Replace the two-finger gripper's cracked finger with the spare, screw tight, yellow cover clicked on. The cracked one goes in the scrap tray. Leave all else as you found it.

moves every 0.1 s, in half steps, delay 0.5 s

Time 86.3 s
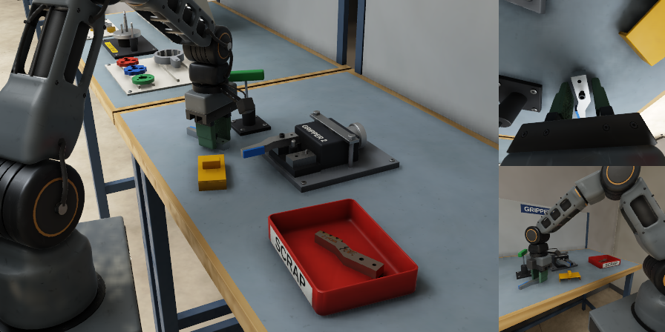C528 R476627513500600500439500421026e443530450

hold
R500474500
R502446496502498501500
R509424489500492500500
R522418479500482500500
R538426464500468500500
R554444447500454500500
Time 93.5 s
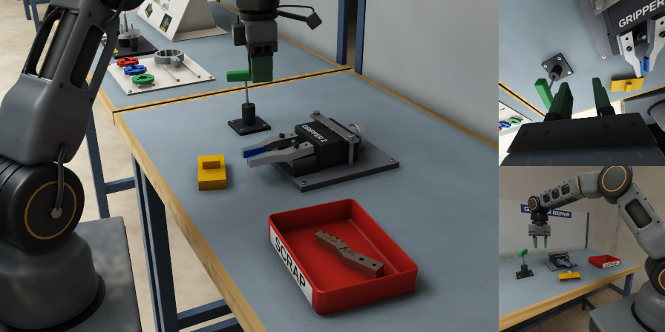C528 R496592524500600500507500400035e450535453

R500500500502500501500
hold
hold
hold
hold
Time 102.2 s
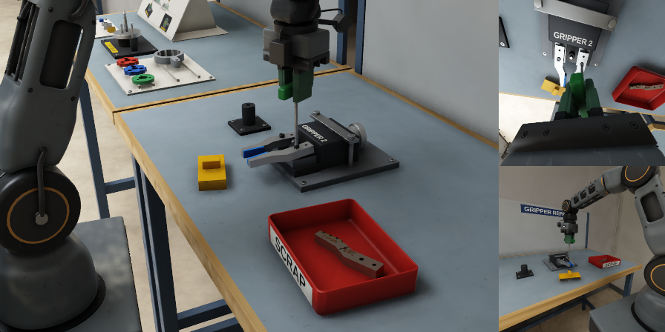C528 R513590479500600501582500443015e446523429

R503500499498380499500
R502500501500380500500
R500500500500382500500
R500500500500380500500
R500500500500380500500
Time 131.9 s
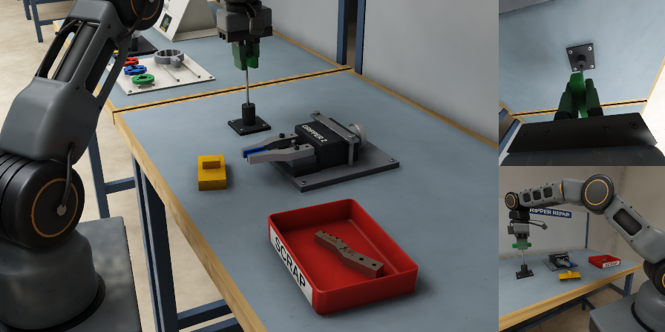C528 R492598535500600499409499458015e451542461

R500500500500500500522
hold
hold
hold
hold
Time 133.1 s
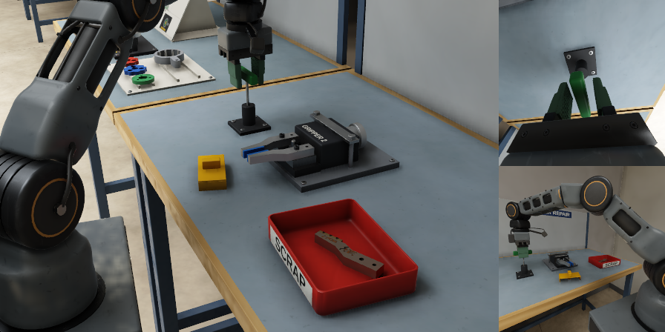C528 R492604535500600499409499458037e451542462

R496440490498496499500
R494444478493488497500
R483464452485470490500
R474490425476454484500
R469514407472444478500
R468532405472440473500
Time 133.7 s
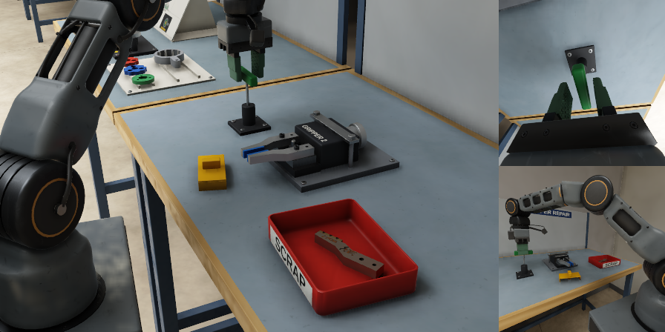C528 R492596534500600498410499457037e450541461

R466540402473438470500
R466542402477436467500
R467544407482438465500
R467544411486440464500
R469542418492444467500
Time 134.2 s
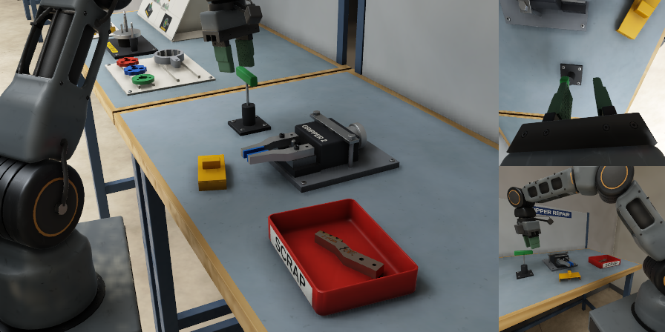C528 R486595514521596483435501424037e440528448

R472542426496450468500
R478538443497462475500
R485532464498476484500
R493518484499488493500
hold
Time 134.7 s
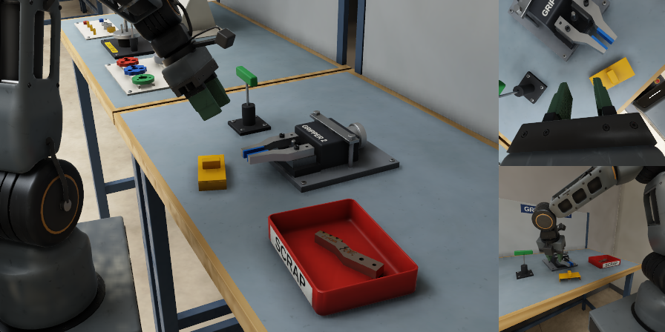C528 R478605491556582490482501402037e427518426

R501500498500500500500
hold
hold
hold
hold
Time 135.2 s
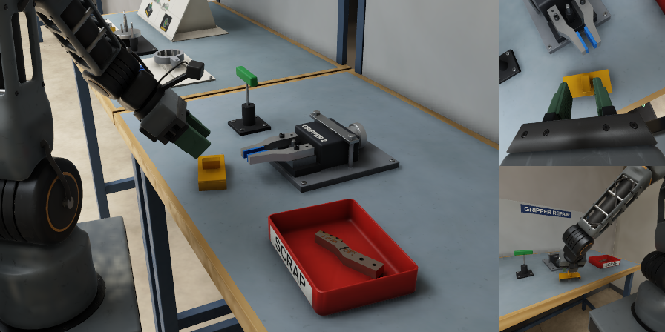C528 R473613480569572506508500400037e424517419

R510516496
R520530493
R526530495
R522524498
R514516502
R508508501
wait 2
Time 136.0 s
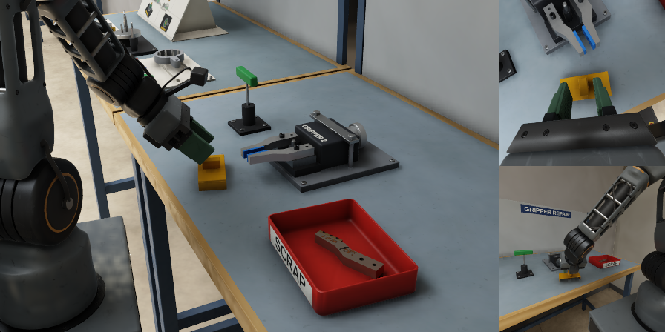C528 R477617480569572506508500400037e426518423

R500500500500500500463
hold
hold
hold
hold
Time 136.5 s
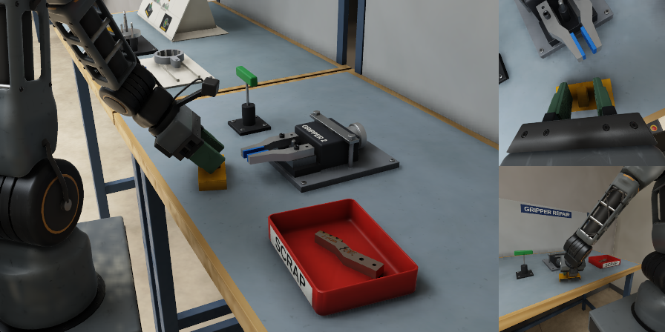C528 R479620480569572506508500400037e427518426

hold
hold
hold
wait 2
R500476500
R504448500500498500500
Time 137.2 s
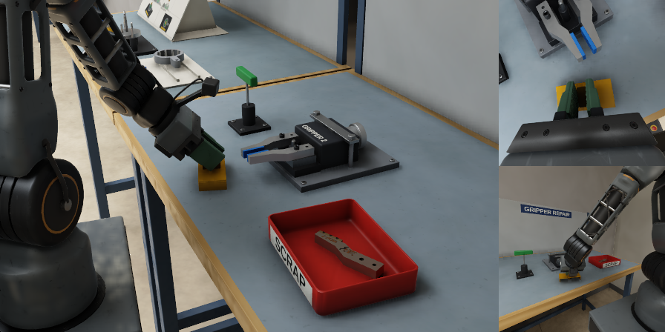C528 R479620480569572506508500400015e427518426

R511426500500496500500
R523418503500494500500
R546424508500488500500
R571438512498482499500
R590468517498478499500
R600494519499474497500
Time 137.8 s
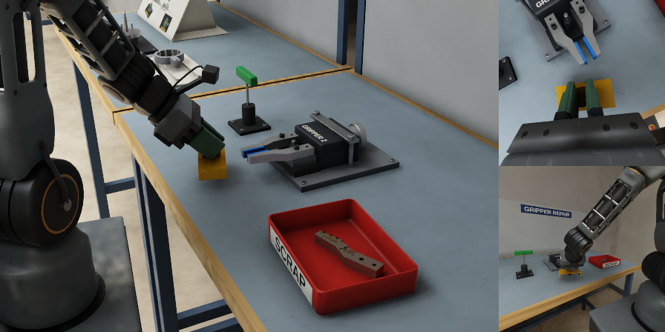C528 R480610480569572507510500400015e424517417

R600510519501472498500
R590518517500474500500
R568522513500482500500
R546522508500488500500
R522514505
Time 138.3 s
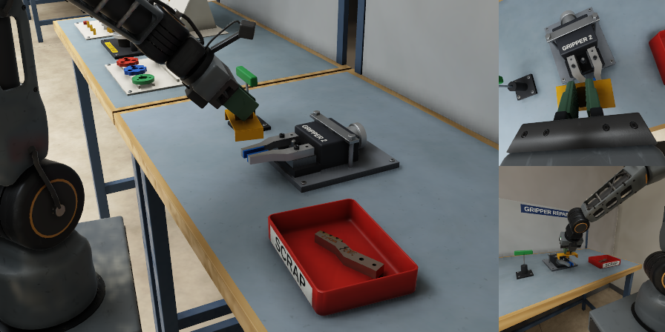C528 R500598484566573518527500404015e425517416

hold
hold
hold
R500500500500498500500
hold
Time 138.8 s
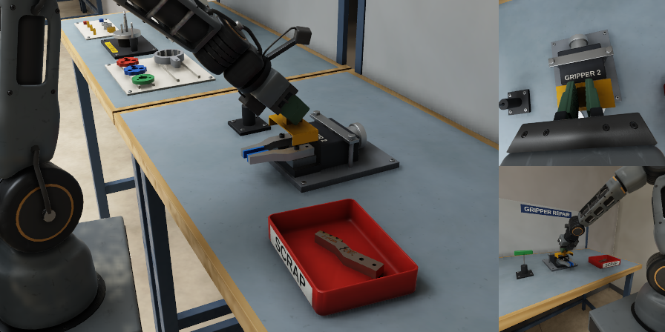C528 R516602487563573528541500409015e434519423

hold
hold
R496506498
R495510496503500499500
R497512497504500500500
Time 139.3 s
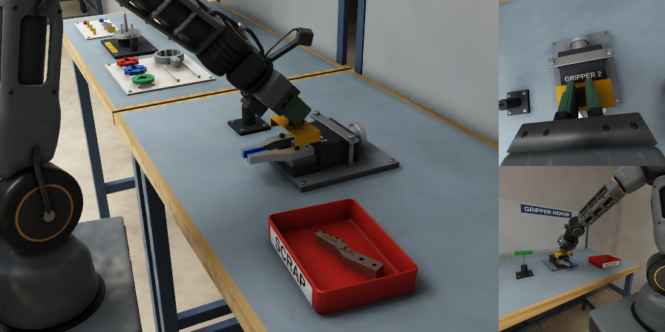C528 R516602487562573529541501409015e434519424

R500512500
R502514501
R500514500
R500514500
R500514500
R500510500
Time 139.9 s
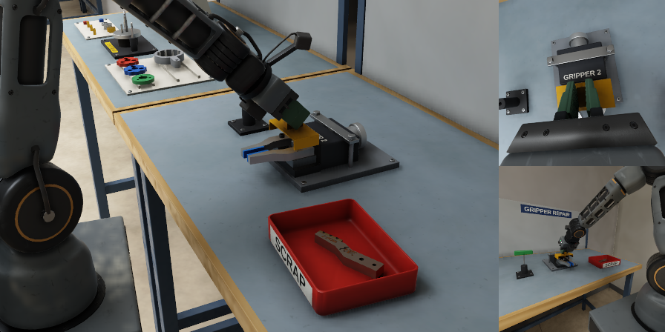C528 R515605487563572530542502409015e435519424

hold
hold
R500510500
R500518500
R500526500
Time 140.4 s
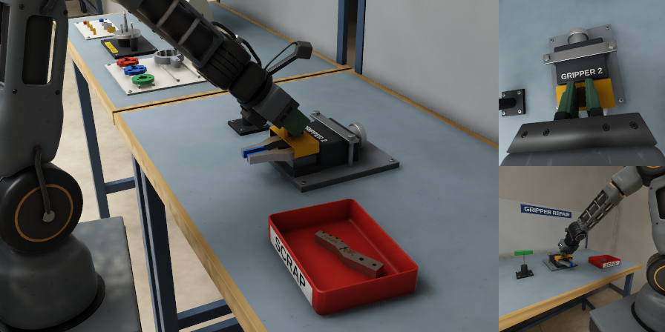C528 R515608487563572530542502409015e436519425

R500532500
hold
R500534500
hold
hold
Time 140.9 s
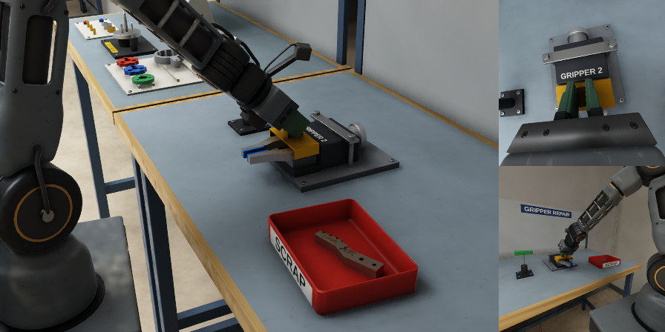C528 R515608487563571530542502409015e437519426

R500518500
R501504498
R501498498
R501496498
hold
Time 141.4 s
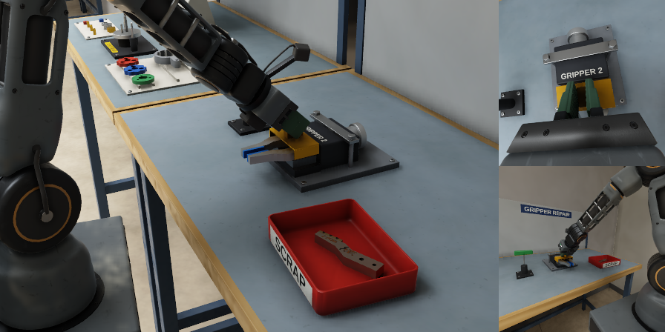C528 R515608487564570531541502409015e437519426

hold
hold
R499498497
R499500497499500502527
hold
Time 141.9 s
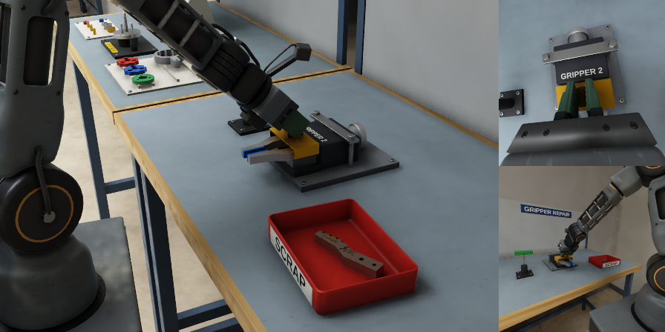C528 R515608487563572530542501409015e436519425

hold
hold
R500504500
hold
hold
hold
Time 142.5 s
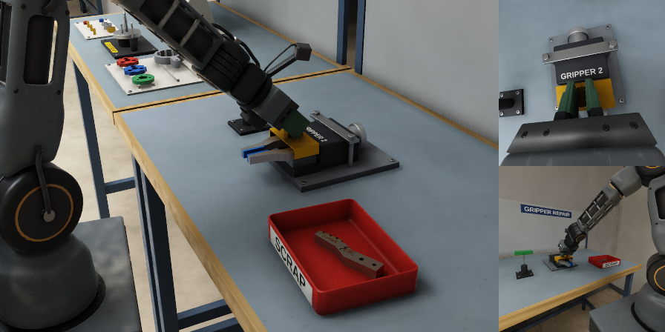C528 R515608487563572530542501409028e436519425

R483478493502500501503
R469450485502500501522
R466418482500500500500
R473406487499500502533
R480416492
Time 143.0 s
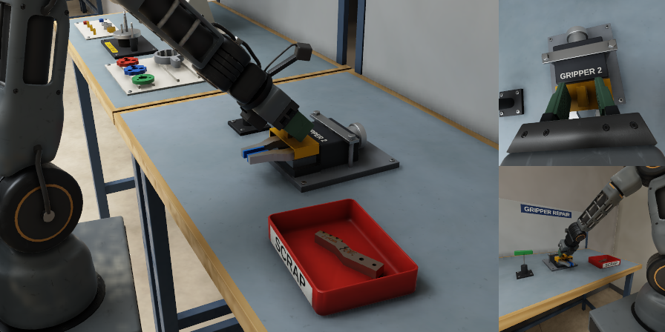C528 R515608487563572530542501409042e437519425

R485438494
R494468498
hold
hold
R500500500
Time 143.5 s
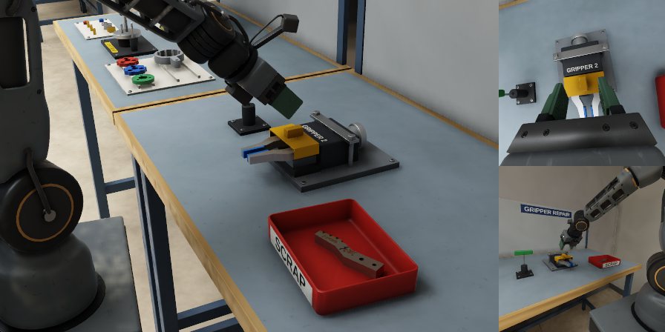C528 R508591483562572530541502409060e423517413

hold
hold
hold
hold
hold
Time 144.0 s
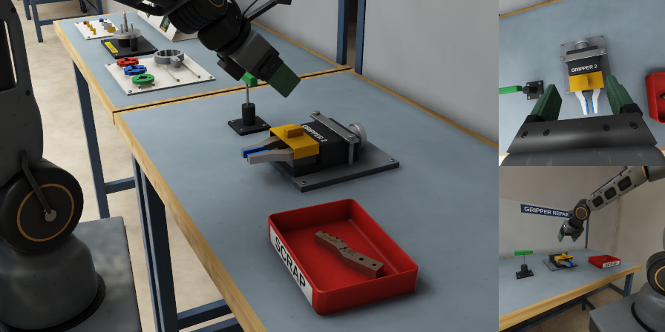C528 R507585483562572530541502409075e422517411

hold
hold
hold
hold
hold
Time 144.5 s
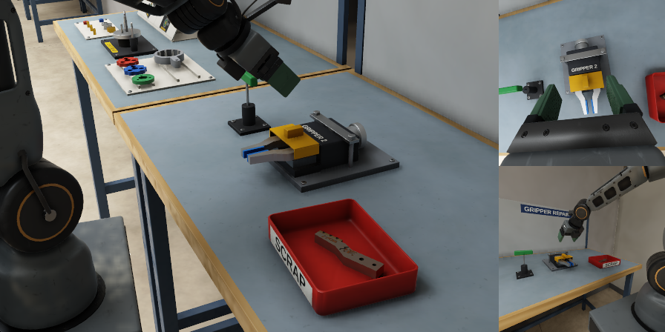C528 R507585483562572530541502409075e422517411

hold
hold
hold
hold
hold
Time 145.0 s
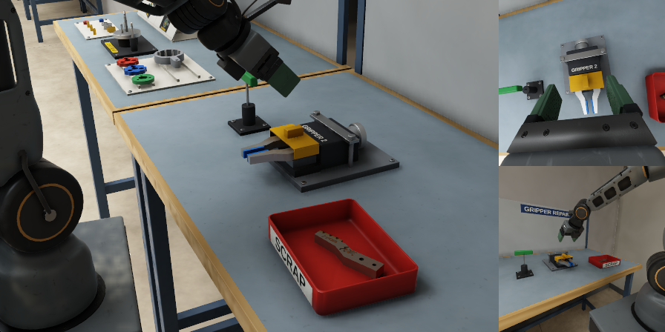C528 R507585483562572530541502409075e422517411

done
